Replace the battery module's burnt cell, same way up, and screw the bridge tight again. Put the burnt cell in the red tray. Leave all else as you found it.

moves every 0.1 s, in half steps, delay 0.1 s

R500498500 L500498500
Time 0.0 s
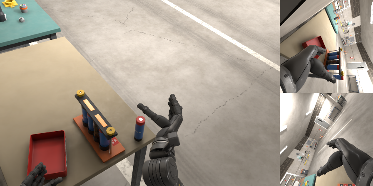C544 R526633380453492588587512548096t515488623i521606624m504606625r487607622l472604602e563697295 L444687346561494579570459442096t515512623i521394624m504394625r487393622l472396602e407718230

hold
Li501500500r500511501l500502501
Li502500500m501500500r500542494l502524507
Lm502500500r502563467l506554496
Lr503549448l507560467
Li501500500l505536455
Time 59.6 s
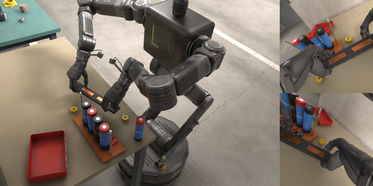C544 R445715476515598490443500418039t515519624i523572625m507572625r490543556l478542551e443651577 L483715450486599510557500582039t515481624i524428626m506428625r490458556l478458551e531638396

R499552518500496500500 L503554524e487566523
R500538506 L502540508e503552510
R504530502 L504530502e508542502
R502514500 L504514500
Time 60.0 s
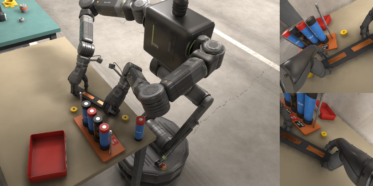C544 R444726479515598491445500416039t515519624i523572625m507572625r490543556l478542551e445655580 L483726455486599509555500584039t515481624i524428626m506428625r490458556l478458551e528654401

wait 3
L502498498
hold
L504498496
L504500496
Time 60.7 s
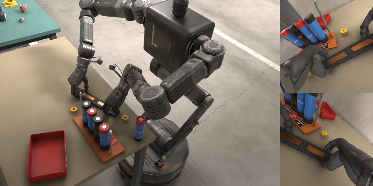C544 R445727480515598490445500416039t515519624i523572625m507572625r490543556l478542551e445655580 L483727455486599509555500584039t515481624i524428626m506428625r490458556l478458551e528655401

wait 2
R502500500t500519496i500492498m499490497 L504500498t501482496i498511497m500508498r500499500
R502502500t500508499i500497499m500496499 L504502498t500492499i499505499m500503499
Rt500499500i500501500m500501500 Lt500501500i500499500m500499500r500501500
Rt500499500 L504500498r500501500
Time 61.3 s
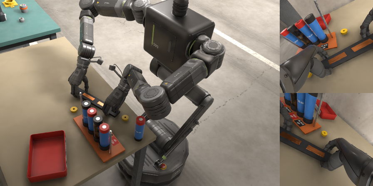C544 R445727480515598490445500416040t516518624i524573625m507572625r490543556l478542551e445655579 L483727454485598509555500584040t515482624i524428625m506427625r490457556l478458551e528655401

Rt500499500i500502500m500502500 Lt500501500i500498500m500498500
R502494498t500499500i500502500m500503501 L502494498t500501500i500498500m500498500
R502468498498500498500t500497500i500505500m500506501r500500501 L502472498t500504500i500495500m500495500l500500501
R506440496494502492500t499491500i500510500m500514501r500498503l500499504 L502446496496500500500t500509500i500489500m500489500r500502503l500501503
R522422493479506475500t499487500i500514500m500515500r500498506l500499503 L511422483486504503500t500513500i500485500m500485500r500501506e496446492
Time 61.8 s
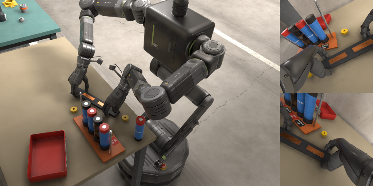C544 R445725480515598490445500416046t516515624i524576625m507576625r490543556l478542551e445654580 L483725454486599509555500584046t515485624i524424625m506424625r490458556l478458551e529654400

R535420488466512458500t500488500i500514500m499513500r500499504l501498505 L518410469474510503500t500512500i500486500m500486500l501502505e497428490
R543424486459514448500t500493500l501499504 L522406459468514502500i500492500r500500503l500501503e502420492
R545426484457514446500r500500502l501499504 L521406453464514502500r500500502l501502503e507416488
R539438484461512450500l500500502 L517410445468516502500r500500502l501501503e523416481
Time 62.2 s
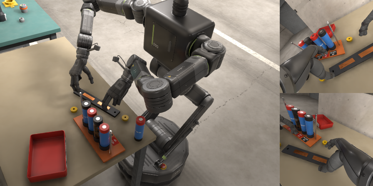C544 R452708476541585466438498421077t515501625i524593625m506593626r490541562l478539557e449649589 L486706447484598493561516578078t515499624i524407626m507407625r490460562l478460556e529637398

R531448486470508458500r500500502l500500502 L511416437476516499500r500500502e541394476
R520470491483504475500r500500502e506500508 L496424426490516497500r500500502e574396460
R510488495493502490500r500500502e502496502 L482436419506516494500r500500502l500500501e609430442
Rr500500502l501500500 L465450410524518493500e632480427
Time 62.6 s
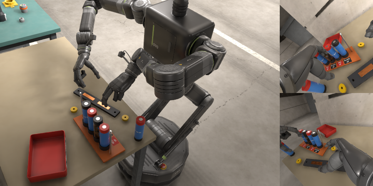C544 R458698474557565450434500425078t515500625i524593625m506593626r490541564l478539560e451648592 L487690433484597482569525568079t515500624i524407626m507406625r490460565l479461559e543619389

L455466406536518494500e631510435
L449482405540518496500e610524452
L449496415540516498500e580526470
L465518442528510500500
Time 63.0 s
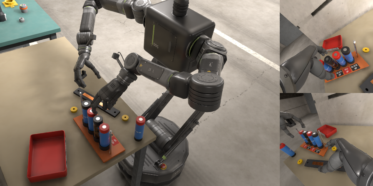C544 R458699473557565450434500425078t515500625i524593625m506593626r490541566l479539560e450648591 L479684418487599503577508563079t515500624i524407626m507406625r490460566l479461559e562621380

L485536473514504501500
L496532492
hold
L502502502
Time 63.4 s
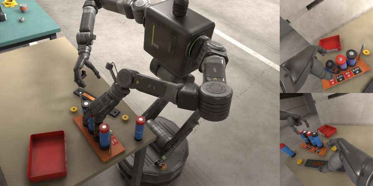C544 R458699473557565450434500425078t515500625i524593625m506593626r490541566l479539560e450648592 L474689410488598516580500560079t515500624i524407626m507406625r490460566l479461559e567626378

hold
hold
hold
hold
R504498498 L502498502
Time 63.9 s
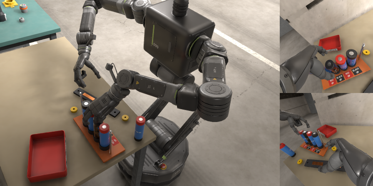C544 R458699473557565450434500425078t515500625i524593625m506593626r490541566l479539560e450648591 L474690411488598516580500560079t515500624i524407626m507406625r490460566l479461559e567626378

hold
hold
hold
Rt500494500i500506500m500506500 L502514500t500494500i500504500m500506501
Rt500489499i500508500m500511500 L502530500t500489500i500510500m500512501
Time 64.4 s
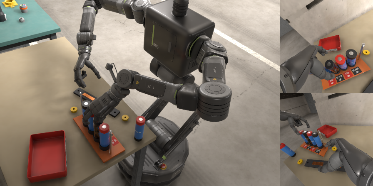C544 R458699473557565450434500425079t515500625i524594625m506593626r490541566l479539560e450648591 L474690411488598516580500560078t515500624i524407626m507407625r490460566l479461559e567626378

Rt500491499 L504538500t500488500i500511500m500512500
Ri500505499 L502534500t500489500i500511500m500512500
L502520500t500490500i500511500m500512500
L502508502t500490500i500512500m500512500
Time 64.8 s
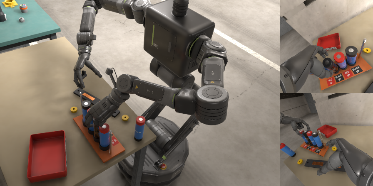C544 R458699473557565450434500425096t515490624i524603625m506604626r490541566l479539560e450648591 L474697411488598516580500560049t515486624i524421626m506422626r490460566l479461559e566631377

Lt500491500i500513500m500513500
Li500512500m500506500
Lt501487497i499505498m499507497r500500499l500499499
Lt502470491i498510496m499513494r500500497l501499498
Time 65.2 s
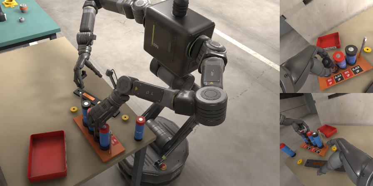C544 R458699473557565450434500425096t515490624i524604624m506604626r490541566l479539560e450648591 L474697411487598516580500560034t515481625i525433626m507431627r490460566l479461559e566631377

Lt503464487i497513494m499516492l501500497
L502494500t502473491i498512496m500514494r500500497l501500497
L502478498r500500497e502482502
L502458498t501474492r500500497l500500498
